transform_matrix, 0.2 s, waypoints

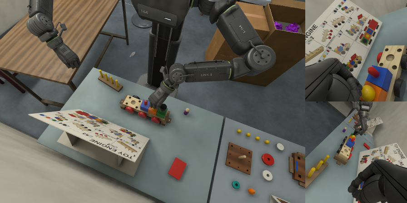R 452 -269 207, 0 0 -100, 26 97 0, 0, tips 9 39 101, 18 39 104, 6 37 57, -8 34 51, -18 33 46. L 453 134 134, -1 2 -100, -86 51 2, 0, tips 19 -38 69, 14 -43 105, 5 -36 64, -8 -34 57, -20 -32 52. Base. Camera 780 215 801, -44 -12 -89, -38 92 6
right matrix: -0.965 0.261 -0.001 0.452 0.261 0.965 0.003 -0.269 0.001 0.002 -1.000 0.207; gripper: 0.000; thumb: 0.009 0.039 0.101; index: 0.018 0.039 0.104; middle: 0.006 0.037 0.057; ring: -0.008 0.034 0.051; little: -0.018 0.033 0.046
left matrix: -0.506 -0.863 -0.008 0.453 -0.863 0.505 0.023 0.134 -0.016 0.018 -1.000 0.134; gripper: 0.000; thumb: 0.019 -0.038 0.069; index: 0.014 -0.043 0.105; middle: 0.005 -0.036 0.064; ring: -0.008 -0.034 0.057; little: -0.020 -0.032 0.052
base: 0.000 0.000 0.000

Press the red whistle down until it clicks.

right thumb: 0.010 0.039 0.101; little: -0.018 0.034 0.046
left matrix: -0.535 -0.845 0.016 0.453 -0.845 0.535 -0.003 0.128 -0.006 -0.015 -1.000 0.138; thumb: 0.018 -0.037 0.067; index: 0.014 -0.041 0.105; middle: 0.005 -0.036 0.062; ring: -0.009 -0.034 0.056; little: -0.018 -0.032 0.050
